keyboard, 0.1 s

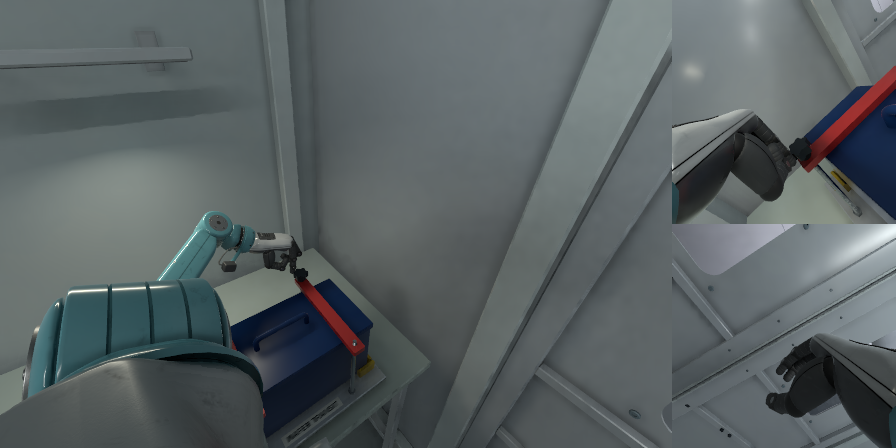R 567 434 -250, 53 85 -3, 75 -46 47, 30, tips 15 24 124, 21 69 125, 4 69 125. L -112 508 570, 34 94 6, -85 33 -41, 0, tips 21 -44 80, 18 -43 122, 6 -43 75. Base. Head 57 33. Camera 1460, 0 54 84, 100 0 0

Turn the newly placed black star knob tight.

L> d8 w1 q1
